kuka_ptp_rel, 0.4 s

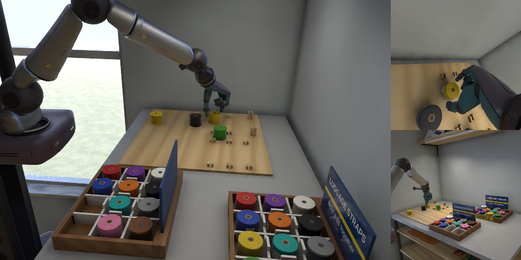R joints 2 43 25 79 0 27 -29, 656 213 55, 0 0 -100, 76 65 0, 39, tips 15 9 124, 15 84 126, 7 43 74, -10 40 66, -21 39 59. Torso joints 598. Base. Camera 576 -857 455, 1 91 -41, 100 0 2

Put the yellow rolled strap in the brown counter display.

PTP_REL {A1 0.03, A2 0.28, A3 0.00, A4 0.11, A5 -0.03, A6 -0.36, A7 -0.12}
GRIP(39.6)
